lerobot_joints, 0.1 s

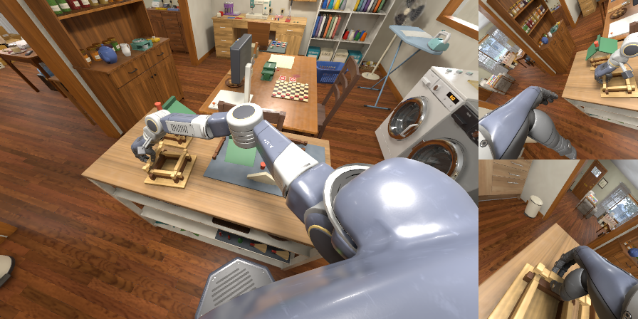R joints -4 82 -99 35 107 -40 -22, 659 101 110, 3 4 -100, 59 80 5, 11, tips 15 34 124, 23 60 125, 6 60 125, -10 42 56, -22 42 51. L joints 61 94 -41 97 78 -107 30, 465 306 427, 0 0 -100, -100 0 0, 96, tips 15 12 123, 21 -106 124, 4 -106 125, -13 -107 122, -28 -104 102. Torso joints 630. Base. Head -28 51. Camera 102 -34 645, 55 -30 -78, -47 -88 0
{"right_j1.pos": -4.0, "right_j2.pos": 82.5, "right_j3.pos": -99.2, "right_j4.pos": 34.9, "right_j5.pos": 107.3, "right_j6.pos": -40.3, "right_j7.pos": -22.1, "right_grip.pos": 12, "right_thumb_x.pos": 15.1, "right_thumb_y.pos": 33.9, "right_thumb_z.pos": 123.9, "right_index_x.pos": 23.5, "right_index_y.pos": 60.3, "right_index_z.pos": 125.2, "right_middle_x.pos": 5.9, "right_middle_y.pos": 59.8, "right_middle_z.pos": 125.4, "right_ring_x.pos": -9.9, "right_ring_y.pos": 42.5, "right_ring_z.pos": 56.0, "right_little_x.pos": -21.8, "right_little_y.pos": 41.7, "right_little_z.pos": 50.6, "left_j1.pos": 61.0, "left_j2.pos": 94.5, "left_j3.pos": -41.1, "left_j4.pos": 97.2, "left_j5.pos": 78.4, "left_j6.pos": -107.3, "left_j7.pos": 29.9, "left_grip.pos": 100, "left_thumb_x.pos": 15.1, "left_thumb_y.pos": 12.0, "left_thumb_z.pos": 123.1, "left_index_x.pos": 21.1, "left_index_y.pos": -105.7, "left_index_z.pos": 124.2, "left_middle_x.pos": 4.0, "left_middle_y.pos": -106.2, "left_middle_z.pos": 125.3, "left_ring_x.pos": -12.5, "left_ring_y.pos": -106.9, "left_ring_z.pos": 121.5, "left_little_x.pos": -28.1, "left_little_y.pos": -104.4, "left_little_z.pos": 102.2, "t1.pos": 629.8, "forward.pos": 0.0, "left.pos": 0.0, "turn_left.pos": 0.0, "pan.pos": -28.2, "tilt.pos": 51.3}

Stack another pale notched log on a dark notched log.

{"right_j1.pos": -4.0, "right_j2.pos": 82.0, "right_j3.pos": -99.1, "right_j4.pos": 34.6, "right_j5.pos": 107.1, "right_j6.pos": -39.9, "right_j7.pos": -22.4, "right_grip.pos": 0, "right_thumb_x.pos": 16.7, "right_thumb_y.pos": 49.4, "right_thumb_z.pos": 118.5, "right_index_x.pos": 22.6, "right_index_y.pos": 54.1, "right_index_z.pos": 123.0, "right_middle_x.pos": 5.5, "right_middle_y.pos": 52.0, "right_middle_z.pos": 121.9, "right_ring_x.pos": -10.2, "right_ring_y.pos": 41.9, "right_ring_z.pos": 56.2, "right_little_x.pos": -21.1, "right_little_y.pos": 40.9, "right_little_z.pos": 51.1, "left_j1.pos": 61.0, "left_j2.pos": 94.5, "left_j3.pos": -41.1, "left_j4.pos": 97.2, "left_j5.pos": 78.4, "left_j6.pos": -107.3, "left_j7.pos": 29.9, "left_grip.pos": 100, "left_thumb_x.pos": 15.1, "left_thumb_y.pos": 12.0, "left_thumb_z.pos": 123.1, "left_index_x.pos": 21.1, "left_index_y.pos": -105.7, "left_index_z.pos": 124.2, "left_middle_x.pos": 4.0, "left_middle_y.pos": -106.2, "left_middle_z.pos": 125.3, "left_ring_x.pos": -12.5, "left_ring_y.pos": -106.9, "left_ring_z.pos": 121.6, "left_little_x.pos": -28.1, "left_little_y.pos": -104.4, "left_little_z.pos": 102.2, "t1.pos": 629.9, "forward.pos": -0.1, "left.pos": 0.1, "turn_left.pos": 0.0, "pan.pos": -28.1, "tilt.pos": 51.2}
